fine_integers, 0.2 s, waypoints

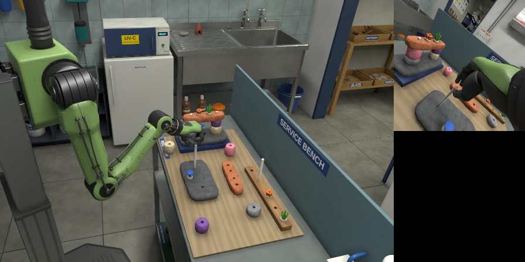R 495 -180 1027, 30 -1 -95, 95 -7 30, 18, tips 15 30 124, 22 64 125, 6 63 125, -10 38 66. Base. Camera -159 -1019 1767, 52 66 -54, 80 -60 4
49472,-17973,102741,21217,19833,3157,1826,1519,3016,12420,2250,6352,12520,553,6331,12525,-990,3808,6641,0,0,0

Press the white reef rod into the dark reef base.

48709,-18516,103143,21085,19619,3249,1841,1513,2999,12395,2312,6297,12494,560,6346,12523,-968,3976,6570,0,0,-2
